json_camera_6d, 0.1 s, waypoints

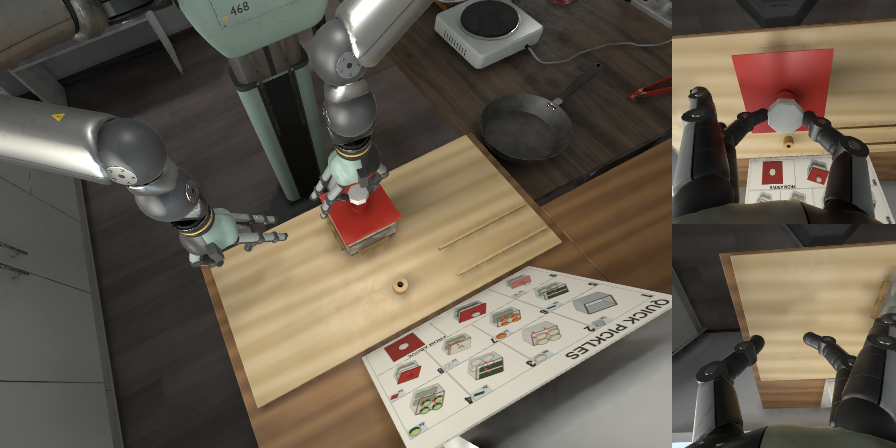R -203 58 663, 10 43 90, 88 -46 12, 45, tips 0 -32 144, 23 100 132, 0 30 146, -23 103 129. L 43 -66 691, 10 42 90, 94 -33 5, 37, tips 0 30 145, 23 -86 142, 0 -25 146, -23 -79 144. Base. Camera 761, -10 -43 -90
{"right": {"position": [-0.203, 0.058, 0.663], "rotation": [-0.461, -0.780, 0.422, 0.882, -0.457, 0.118], "gripper": 0.045, "thumb": [0.000, -0.032, 0.144], "index": [0.023, 0.100, 0.132], "middle": [0.000, 0.030, 0.146], "ring": [-0.023, 0.103, 0.129]}, "left": {"position": [0.043, -0.066, 0.691], "rotation": [-0.313, -0.849, 0.426, 0.944, -0.326, 0.045], "gripper": 0.037, "thumb": [0.000, 0.030, 0.145], "index": [0.023, -0.086, 0.142], "middle": [0.000, -0.025, 0.146], "ring": [-0.023, -0.079, 0.144]}, "base": [0.000, 0.000, 0.000]}

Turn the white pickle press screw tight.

{"right": {"position": [-0.203, 0.058, 0.664], "rotation": [-0.460, -0.779, 0.426, 0.882, -0.457, 0.115], "gripper": 0.045, "thumb": [0.000, -0.033, 0.144], "index": [0.023, 0.103, 0.128], "middle": [0.000, 0.031, 0.146], "ring": [-0.023, 0.102, 0.129]}, "left": {"position": [0.041, -0.066, 0.692], "rotation": [0.168, -0.899, 0.404, 0.981, 0.111, -0.161], "gripper": 0.022, "thumb": [0.000, 0.015, 0.141], "index": [0.023, -0.088, 0.140], "middle": [0.000, -0.005, 0.140], "ring": [-0.023, -0.077, 0.146]}, "base": [0.000, 0.000, 0.000]}
